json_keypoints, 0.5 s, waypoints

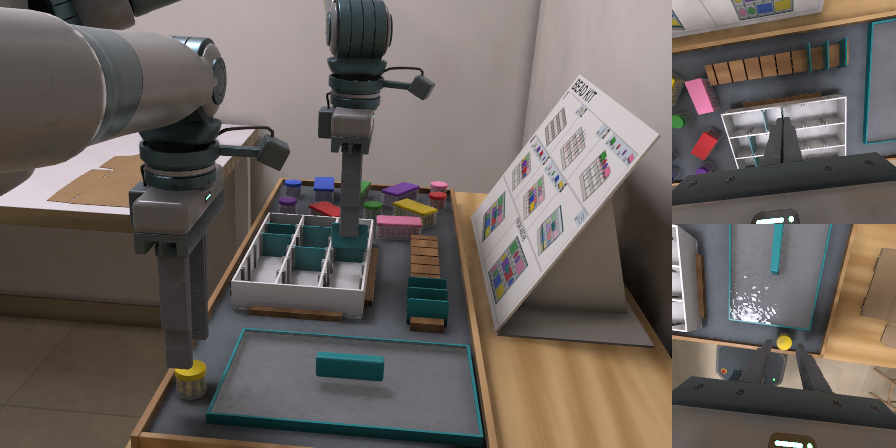R 431 -185 857, 0 0 -100, 5 -100 0, 45. L 550 128 874, 0 0 -100, 5 -100 0, 1. Camera 658 -803 1228, -13 93 -35, 99 15 4
{"right": {"points": [431.0, -185.1, 977.1, 429.6, -152.0, 857.2, 432.7, -217.4, 856.9]}, "left": {"points": [550.6, 128.0, 993.6, 550.8, 117.7, 873.6, 549.7, 138.9, 873.6]}}

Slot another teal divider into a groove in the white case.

{"right": {"points": [431.1, -185.1, 977.0, 429.7, -152.0, 857.1, 432.8, -217.4, 856.9]}, "left": {"points": [550.1, 127.8, 963.6, 550.6, 118.0, 843.5, 549.5, 138.2, 843.6]}}
